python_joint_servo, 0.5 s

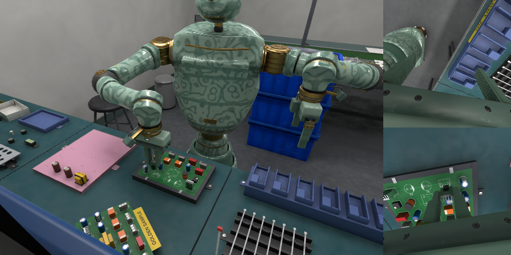R joints 87 29 -78 91 119 -118 110, 529 -136 67, -1 0 -100, -18 -98 0, 23. L joints 97 69 -72 122 145 -130 12, 405 311 171, -1 0 -100, 100 1 -1, 110. Torso joints 284. Base. Camera 1070 102 574, -82 -17 -54, -21 98 2
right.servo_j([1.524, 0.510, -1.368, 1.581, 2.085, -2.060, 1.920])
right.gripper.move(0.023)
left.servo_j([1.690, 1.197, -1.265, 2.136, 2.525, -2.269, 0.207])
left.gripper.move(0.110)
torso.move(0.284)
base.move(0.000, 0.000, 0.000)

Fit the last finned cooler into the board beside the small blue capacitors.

right.servo_j([1.506, 0.495, -1.375, 1.563, 2.049, -2.032, 1.952])
right.gripper.move(0.017)
left.servo_j([1.690, 1.197, -1.264, 2.136, 2.525, -2.268, 0.207])
